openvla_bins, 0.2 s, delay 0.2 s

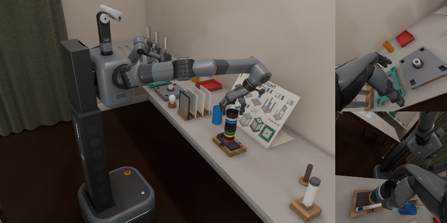R 310 2 1355, 1 85 53, -99 -5 11, 62, tips 17 7 123, 27 86 125, 6 86 124, -13 40 66. L -83 -292 1933, 0 86 51, -84 28 -47, 96, tips 17 13 122, 29 -106 123, 6 -107 125, -18 -107 121. Base. Camera 902, 0 -86 -51

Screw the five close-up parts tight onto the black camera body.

128 128 128 128 128 128 142 128 125 128 128 125 128 128 130 129 128 128 128 128 128 128 128 128 128 255 128 128 128 128 128 128 128 128 128 128 128 128 128 128 128
